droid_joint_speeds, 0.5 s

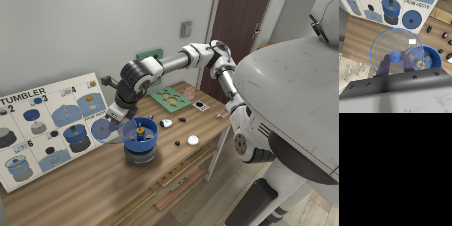R joints 19 107 -75 127 -89 82 67, 541 333 227, 28 28 -92, 70 -71 0, 32. Torso joints 595. Base. Camera 58 410 671, 66 -40 -63, -46 -89 8

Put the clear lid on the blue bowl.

[0.49, -0.09, 0.12, 0.27, 0.02, 0.04, -0.01, 1.00, -0.002, 0.000, 0.000, 0.000]
